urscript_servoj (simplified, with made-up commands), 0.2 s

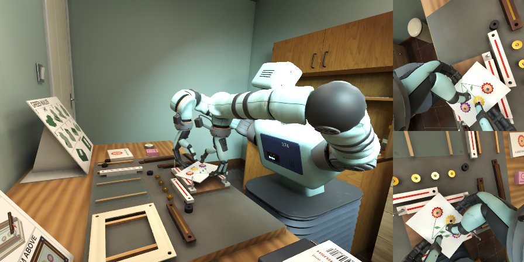R joints 128 59 -89 100 -96 103 -88, 521 -70 898, -36 53 -77, 38 -67 -64, 39, tips 13 14 104, 18 65 105, 4 66 106. L joints 131 49 -85 108 -95 96 -6, 483 -6 898, 27 -57 -77, 39 -67 63, 38, tips 13 -14 104, 17 -65 105, 3 -65 105. Torso joints 85. Base. Camera 783 514 1131, -43 -88 -19, -90 43 5
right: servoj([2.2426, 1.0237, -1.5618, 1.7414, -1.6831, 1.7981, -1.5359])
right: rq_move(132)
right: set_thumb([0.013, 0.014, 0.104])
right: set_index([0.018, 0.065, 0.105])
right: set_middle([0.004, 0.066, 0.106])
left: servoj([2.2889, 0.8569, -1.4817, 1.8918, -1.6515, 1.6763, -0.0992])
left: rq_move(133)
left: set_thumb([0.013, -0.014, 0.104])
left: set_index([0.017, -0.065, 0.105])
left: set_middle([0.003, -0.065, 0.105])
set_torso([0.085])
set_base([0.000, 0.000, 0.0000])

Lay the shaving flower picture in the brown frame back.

right: servoj([2.2282, 1.0200, -1.5568, 1.7497, -1.6814, 1.7808, -1.5198])
right: rq_move(179)
right: set_middle([0.003, 0.054, 0.103])
left: servoj([2.2763, 0.8530, -1.4827, 1.8968, -1.6629, 1.6565, -0.0838])
left: rq_move(180)
left: set_index([0.018, -0.065, 0.105])
left: set_middle([0.004, -0.054, 0.103])
set_base([0.000, 0.000, -0.0003])
